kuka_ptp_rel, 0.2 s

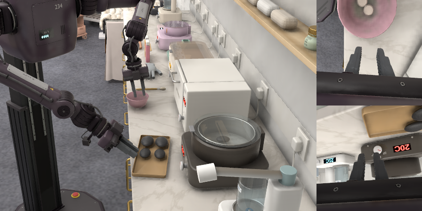R joints 87 39 -124 92 -3 -17 102, 640 -88 101, 67 43 -61, -52 86 4, 15. L joints 74 77 -96 134 -73 -28 103, 335 276 93, 18 5 -98, 65 75 15, 28. Torso joints 866. Camera 1432 -926 865, -57 69 -45, 77 64 1

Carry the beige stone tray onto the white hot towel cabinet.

R: PTP_REL {A1 -6.72, A2 -1.84, A3 -0.46, A4 -6.16, A5 10.31, A6 2.70, A7 -6.83}
L: PTP_REL {A1 0.85, A2 -5.64, A3 0.58, A4 -3.35, A5 -2.80, A6 0.76, A7 -4.64}
